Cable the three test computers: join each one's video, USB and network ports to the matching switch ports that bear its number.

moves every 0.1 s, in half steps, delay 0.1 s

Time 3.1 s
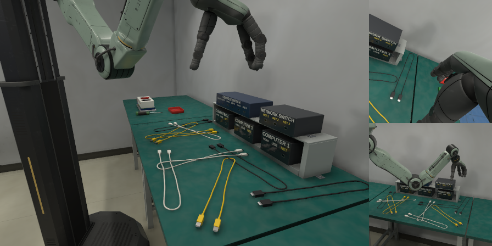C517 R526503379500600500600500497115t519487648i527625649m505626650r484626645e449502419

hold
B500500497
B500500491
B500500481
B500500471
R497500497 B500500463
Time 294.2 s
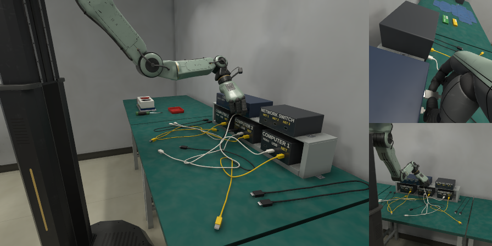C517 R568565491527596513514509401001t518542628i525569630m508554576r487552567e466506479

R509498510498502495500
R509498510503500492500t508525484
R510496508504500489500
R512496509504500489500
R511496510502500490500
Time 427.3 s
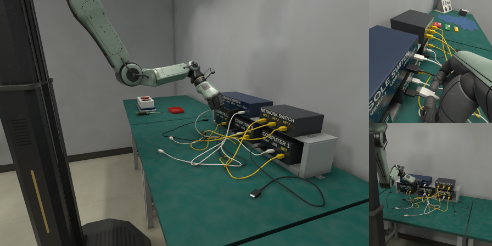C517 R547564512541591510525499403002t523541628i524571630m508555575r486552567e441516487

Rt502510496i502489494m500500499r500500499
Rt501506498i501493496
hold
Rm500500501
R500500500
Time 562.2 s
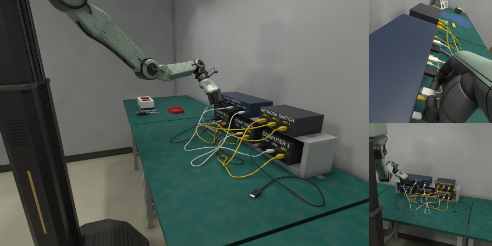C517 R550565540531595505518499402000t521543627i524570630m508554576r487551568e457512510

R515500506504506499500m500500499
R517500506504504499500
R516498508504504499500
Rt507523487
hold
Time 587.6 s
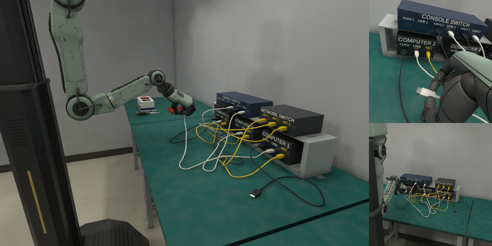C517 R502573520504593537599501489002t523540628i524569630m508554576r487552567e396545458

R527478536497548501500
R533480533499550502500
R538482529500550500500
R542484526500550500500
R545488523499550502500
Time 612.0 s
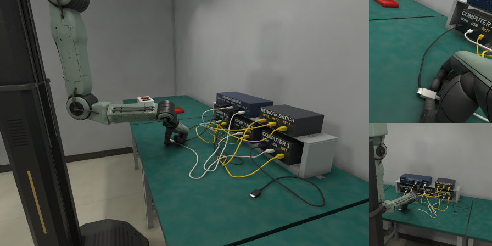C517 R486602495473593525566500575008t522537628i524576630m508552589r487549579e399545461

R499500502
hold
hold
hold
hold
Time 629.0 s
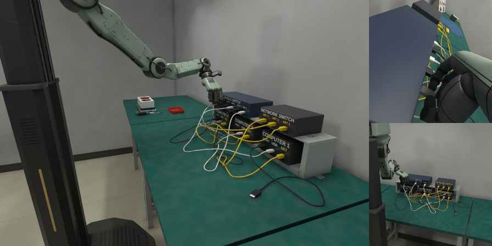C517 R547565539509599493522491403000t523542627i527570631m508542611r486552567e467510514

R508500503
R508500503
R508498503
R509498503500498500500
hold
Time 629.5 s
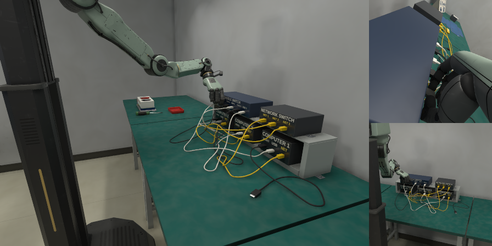C517 R548565539509599493522491403000t523542627i527570631m508542611r486552567e468508515

hold
hold
R510500502500500500500
R509500503500502500500
R509500503
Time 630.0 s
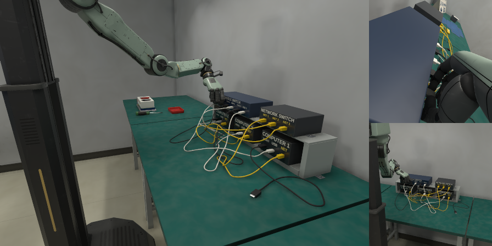C517 R548565539509599493522491403000t522542627i527570631m508542611r486552567e468508516

hold
R512500502500502500500
hold
R511498504
R513498505
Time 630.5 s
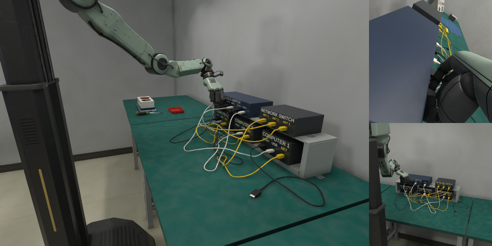C517 R549565539509599493520491402000t522542627i527570631m508542611r486552567e469507516

R513498505500502500500
hold
R510500502
Ri501492496
Rm499500500
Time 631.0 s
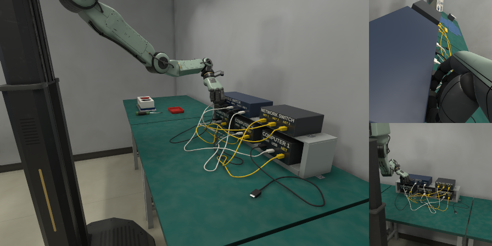C517 R549565540509599492519491402000t521542627i527570631m508541610r486552567e470505517

Ri500492496m499499500
Rm499499499
Rm499498499
R508500501m500498498
R503498499
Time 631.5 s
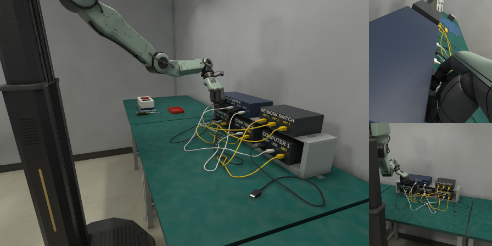C517 R549565540509599492519491402000t521542627i526571631m506540610r486552567e470505517

R497500497
R491500495500498500500m501501501
R485500494501498498500
R479500494501500496500
R479500492501500496500
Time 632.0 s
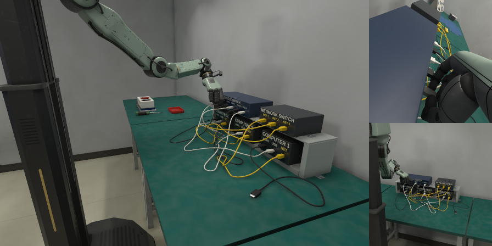C517 R547565539510599493520491402000t522543626i527572632m507540609r486552567e467510515

R487500495
R494500498
hold
hold
hold
Rt500500502i498496498m500511481r500497512
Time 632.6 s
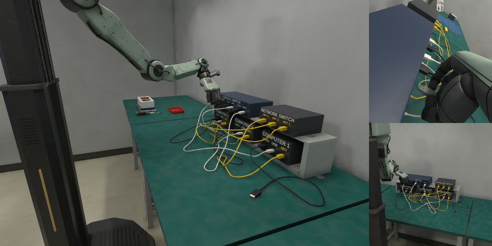C517 R544565538511599494520491402000t522543626i527572632m507540609r486552567e464514513

Rt501505499i499491495m501511479r500497510
Rt502510496i501487493m501507484r500499503
Rt502513494i502486492
Ri502487493m500500496r500500497
R498500499501500498500m500500496r500501497
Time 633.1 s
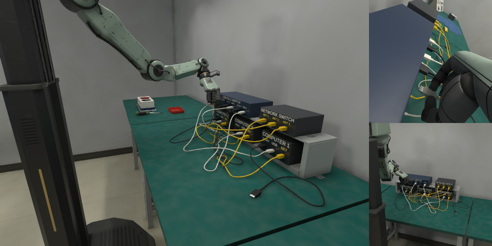C517 R544565538511599494520491402000t521542628i524571631m508550587r487549574e464514513

R498502499502500494500m500500496r500501497
R496504499503500491500m500500496r500501497
R494504498504498489500m500500496r500501497
R492504497505498487500
R492504497505500487500m500501497r500501498
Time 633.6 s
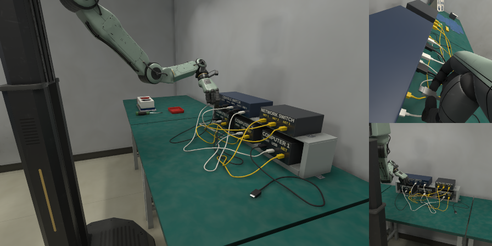C517 R544566538518598496520493402000t521542628i524571631m508550581r486551569e460518511

R494504498506500489500
hold
R500500500501500498500m500502499
R500500500
hold
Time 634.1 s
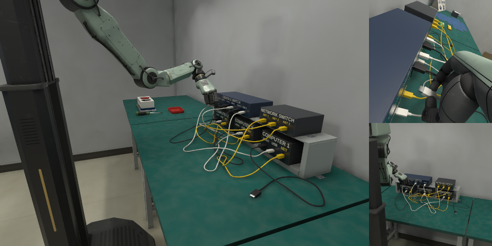C517 R543566538525597500520495402001t521542628i524571631m508552577r486552568e456522508

Rm500501499
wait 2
R509498503499496504500
R518494509498492506500
R520496509499494504500
R519498507
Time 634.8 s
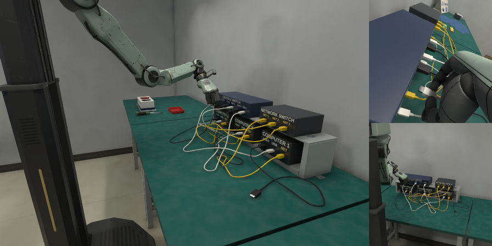C517 R545566539523597499523494403001t521542628i524571630m508554576r486552568e458520509

R515500506
R511498504
R509498503
R509500503
R509500503
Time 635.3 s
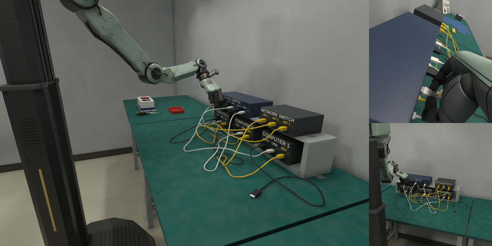C517 R549566540523597499524494403001t521542628i524571630m508554576r486552568e461517511

R508500503
R506498502
hold
hold
R506500502501500498500
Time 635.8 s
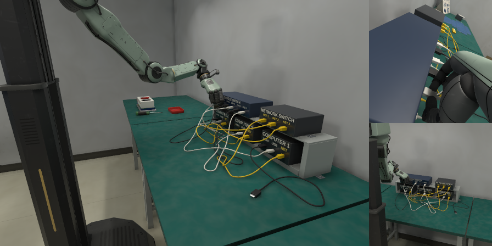C517 R550566540523597499524494403001t520542628i524571631m508554576r486552568e462516512

R506498502501502496500
R504498501501502496500
R504498501502500494500
R506498502503500492500
R506498502502502494500
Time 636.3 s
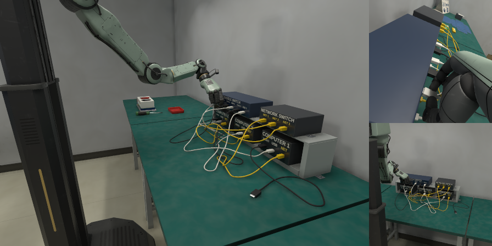C517 R550565540527596501522494403001t520542627i524571631m508554576r486552568e461517511

R506498502502502494500
R506498502503500492500
R506498502502500494500
R505498504501502496500
Rt506512495
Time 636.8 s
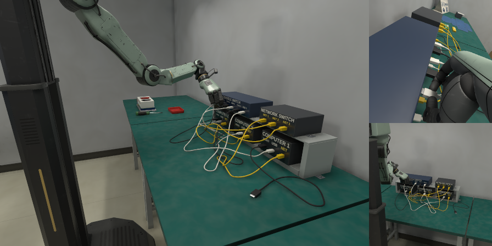C517 R550565540532595502521495402001t519542627i524571631m508554576r486552568e459519510

R506498502501500498500
hold
hold
R508496503
R508494503500502500500
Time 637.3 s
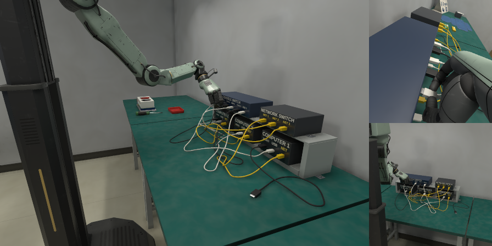C517 R550565540533594502520495402001t520542628i524571631m508554576r486552568e459519510

R506494502500504500500
R508494503500504500500
R508494503500504500500
hold
R508494503503502499500
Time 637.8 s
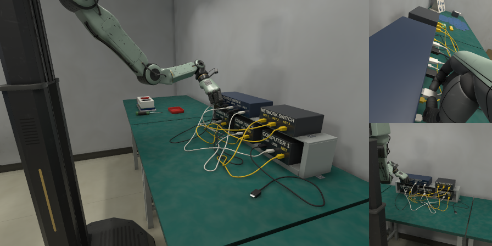C517 R550565540532595501517495402001t519542628i524571631m508554576r486552568e460518511

hold
hold
R509496503
hold
hold
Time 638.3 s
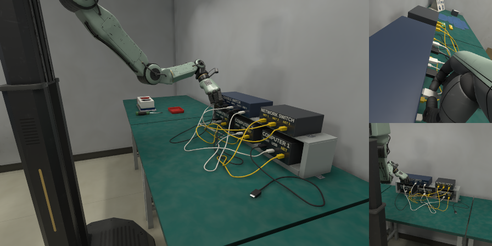C517 R550565540532595501516496401001t519542628i524571631m508554576r486552568e460518511

hold
Rt508519490i504481489
R510496502t508525486i505476485
Rt508526485
Ri505476484
R512496502502502501500t509525485
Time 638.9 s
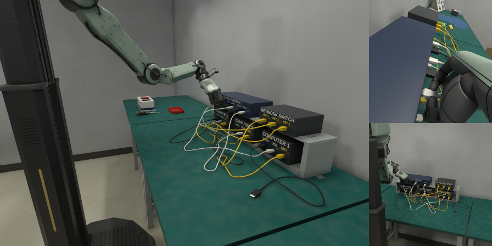C517 R551565540532595502516496401000t519543627i525570630m508554576r486552568e460518511

hold
R511496504503500499500
hold
R513496505
hold
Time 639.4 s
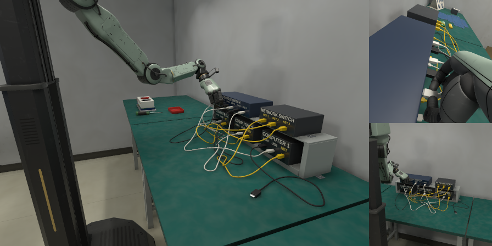C517 R551565540532595502516497401000t518543627i525570630m508554576r486552568e460518511

R513496505500502500500
R512496507
hold
hold
R513496505
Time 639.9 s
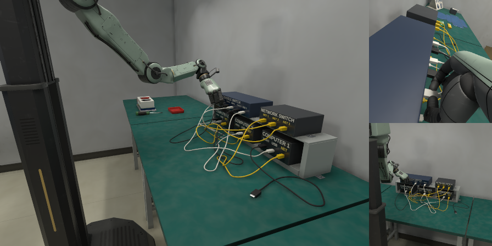C517 R551565540532595502514497401000t518544627i525570630m508554576r486552568e461517511

hold
hold
R512496507
Rt511525486
R512496507501498498500
R514496509
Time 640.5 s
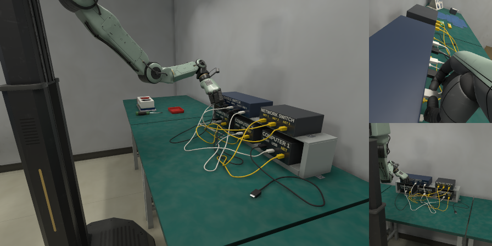C517 R551565540532595502514497401000t518544627i525570630m508554576r486552568e461516511

hold
R514496509502498501500t508524486i505475484
hold
R514496509
R514496509
